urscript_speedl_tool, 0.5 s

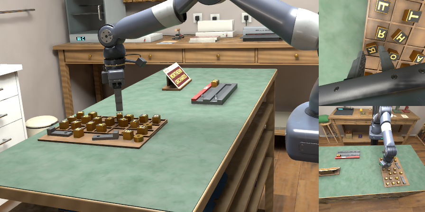R -147 328 1229, 1 100 -1, 11 -1 -99, 30. Base. Camera 1243, -2 26 96, 100 6 0

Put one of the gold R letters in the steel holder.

speedl(in_tool([0.002, -0.002, 0.040, 0.00, -0.01, 0.00]), a=5)
rq_move(185)
set_base([0.000, 0.000, 0.000])
